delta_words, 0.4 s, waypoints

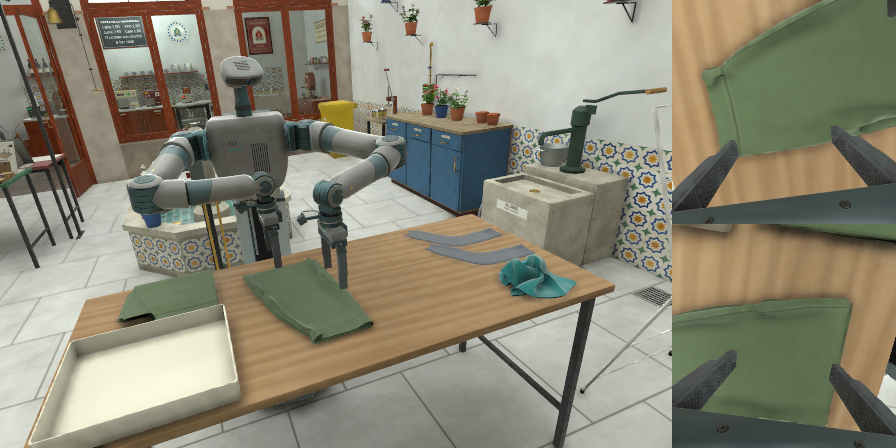R -258 607 1205, 1 100 0, -35 0 94, 128. L -45 605 1051, 0 100 -1, -35 1 94, 128. Base. Camera 728, -3 39 92, 100 7 0

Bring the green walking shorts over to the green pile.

R left 37 up 7 near 99 tipaway 0 L left 21 up 5 away 128 tipaway 0 B500500500
